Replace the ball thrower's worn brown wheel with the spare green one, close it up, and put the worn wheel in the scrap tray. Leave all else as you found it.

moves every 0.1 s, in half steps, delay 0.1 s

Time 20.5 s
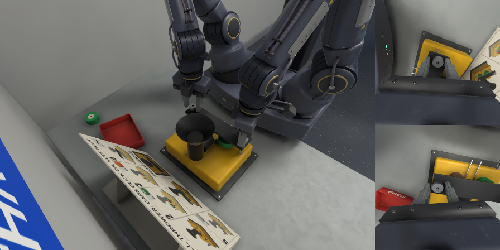C549 R497633384500600500586500449036e480527444 L534633348500600500449500414036e577516379

R502498502500610500500 L504498501500610500500
R502498502500614500500 L502498502500614500500
R502498500500614500500 L502498500500614500500
R502500500500612500500 L500498500502612500500
R502500502500614500500 L502500502502612500500
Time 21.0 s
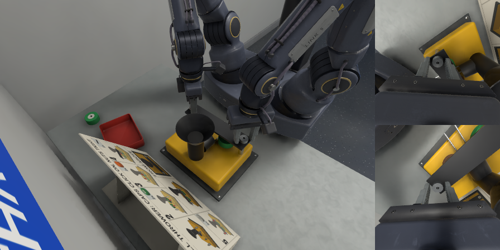C549 R497633384500600500503500400036e485524443 L535633348500600500400500497036e582516369

R502498502500614500500 L502500502500614500500
R502498502500612500500 L502500502500612500500
R500498502500614502500 L500498502500614500500
R500500502500612500500 L500498500500612502500
R502500500500612500500 L502498502500612502500
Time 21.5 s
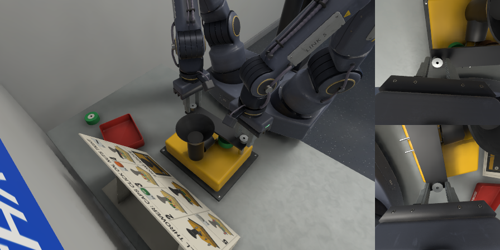C549 R497633384500600500415500447036e491521442 L534633348500600500448500585036e586517361

R502498502500614500500 L502500502500614500500
R502498502500614500500 L502500502500614500500e504504485
R500498502500614500500 L502498502500612500500
R502500502500612500500 L502498502500612500500
R502500500500610500500 L500500500498612500500
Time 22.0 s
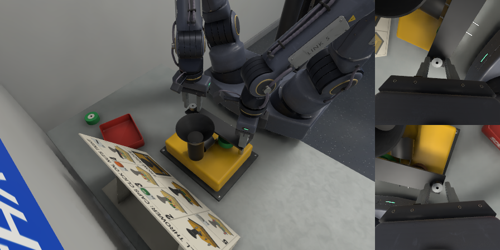C549 R497633384500600500412500548036e497519440 L535633348500600500548499588036e588518355

R502500502500612500500 L500500500498612500500
R500498502500612500500 L502498502500612500500
R502498502500612500500 L502498502500612500500
R502498500500614500500 L502500502500614500500
R500500502500612500500 L500500502500612500500
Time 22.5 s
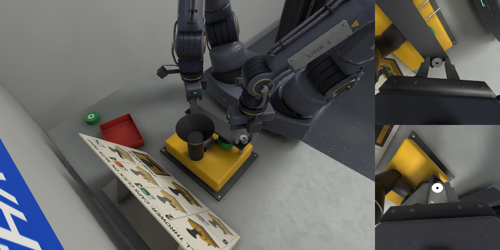C549 R497633384500600500498500600036e503518438 L535633348500600500600500502036e591520350

R500500502500612500500 L500498502500612500500
R502498502500614500500 L500498502500614500500
R502498502500610502500 L502500502500610500500
R500500502500604502464 L502500502500604500464
R500500502500570500500 L502498502500572500500
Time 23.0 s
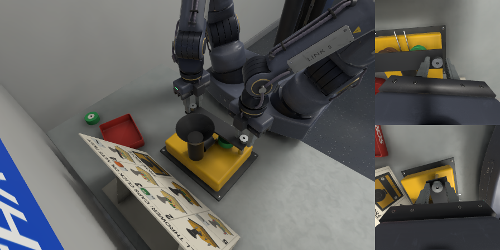C549 R497633384500600501585500553036e510516435 L535633348500600500553500415036e592522345

R500498502498536500500 L500498502500536500500
R500498502498512500500 L500498502500512500500
hold
hold
R502500502500500500500
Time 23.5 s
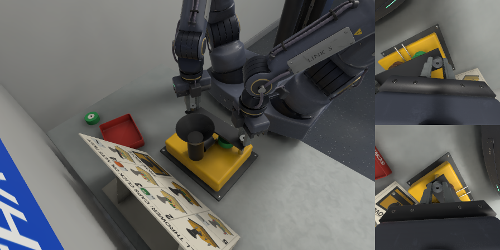C549 R497633384500600500595500530023e513516434 L535633348500600500530500405023e593523343

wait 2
R502500502500454500500 L500500502500452500500
R502500502500406500500 L500500502500406500500
R502500502500388500500 L500500502500390500500e491490523
R500500502500386500500 L502500502500388500500
R500500502500386500500 L502500502500386500500
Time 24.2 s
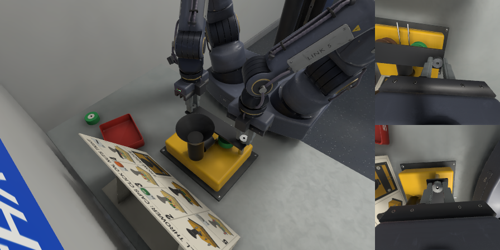C549 R497633384500600500558500581023e508517436 L535633348500600500581500441023e592521346

R500500502500386500500 L502500502500386500500
R500500502500386500500 L502500500500386500500
R500500502500386500500 L502500500500386500500
R500500502500388500500 L502500502500386500500
R500500502500386500500 L504500501500386500500
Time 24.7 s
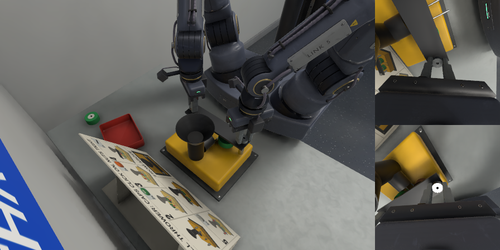C549 R497633384500600500459500591023e501518438 L534633348500600500591500541023e590520351

R500500502500386500500 L504500501500386500500
R500500502500386500500 L504500501500386500500
R500500502500388500500 L504500501500388498500
R502500502500388500500 L504500501500388498500e485492524
R502500502500388500500 L504500501500388500500
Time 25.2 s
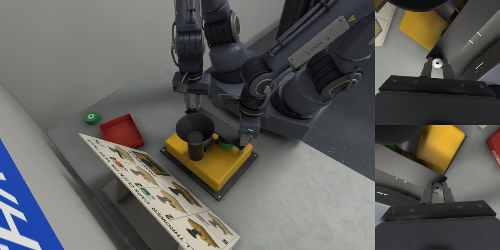C549 R497633384500600500400500509023e495520440 L534633348500600500509500600023e588518356

R502500502500388500500 L504500501500388500500
R502500502500386500500 L505500503500386498500
R502500502500386500500 L505500503500386500500
R502500502500388500500 L505500503502388500500
R502500502500388500500 L503500504502388500500
